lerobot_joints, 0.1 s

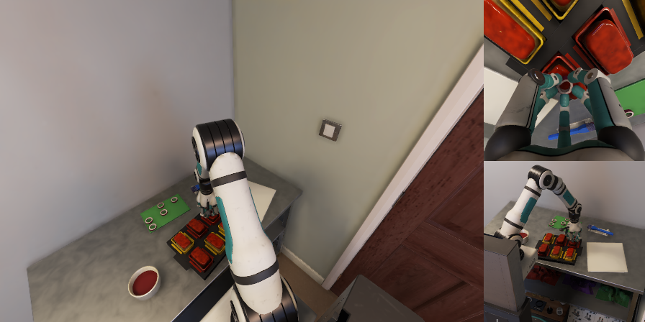R joints 22 38 107 0 35 -21, 535 -193 71, 0 0 -100, 100 -3 0, 27, tips 0 -20 146, 22 -7 147, 13 17 147, -13 19 147, -19 -6 146. Torso joints 727. Base. Camera 3 124 866, 55 -56 -62, -71 -70 0
{"j1.pos": 22.2, "j2.pos": 37.5, "j3.pos": 107.1, "j4.pos": 0.1, "j5.pos": 35.4, "j6.pos": -20.6, "grip.pos": 17, "thumb_x.pos": 0.0, "thumb_y.pos": -19.7, "thumb_z.pos": 146.3, "index_x.pos": 21.8, "index_y.pos": -7.0, "index_z.pos": 146.9, "middle_x.pos": 12.6, "middle_y.pos": 17.3, "middle_z.pos": 147.0, "ring_x.pos": -13.2, "ring_y.pos": 18.6, "ring_z.pos": 146.8, "little_x.pos": -19.2, "little_y.pos": -6.1, "little_z.pos": 146.3, "t1.pos": 727.1, "forward.pos": 0.0, "left.pos": 0.0, "turn_left.pos": 0.0}

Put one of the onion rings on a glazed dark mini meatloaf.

{"j1.pos": 22.2, "j2.pos": 37.5, "j3.pos": 107.2, "j4.pos": 0.1, "j5.pos": 35.4, "j6.pos": -20.6, "grip.pos": 16, "thumb_x.pos": 0.0, "thumb_y.pos": -18.7, "thumb_z.pos": 145.5, "index_x.pos": 20.8, "index_y.pos": -6.7, "index_z.pos": 146.6, "middle_x.pos": 11.8, "middle_y.pos": 16.3, "middle_z.pos": 146.6, "ring_x.pos": -13.0, "ring_y.pos": 17.9, "ring_z.pos": 146.9, "little_x.pos": -18.4, "little_y.pos": -5.6, "little_z.pos": 146.1, "t1.pos": 727.1, "forward.pos": 0.0, "left.pos": 0.1, "turn_left.pos": 0.0}
